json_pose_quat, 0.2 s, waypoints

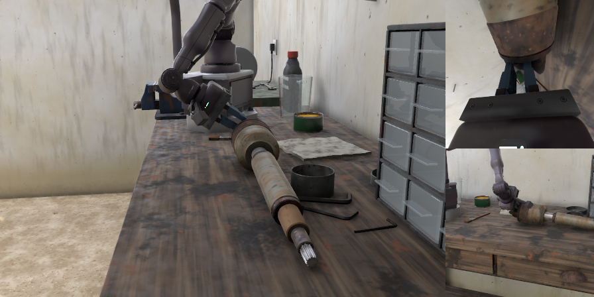R 216 -357 973, 71 44 -55, -51 -21 -83, 17. Camera 626 -1290 1169, -42 87 -25, 90 43 -2
{"arm": {"position": [0.216, -0.357, 0.973], "rotation": [0.427, -0.748, 0.462, -0.211], "gripper": 0.017}}

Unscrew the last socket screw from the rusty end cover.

{"arm": {"position": [0.216, -0.357, 0.972], "rotation": [0.426, -0.749, 0.461, -0.209]}}
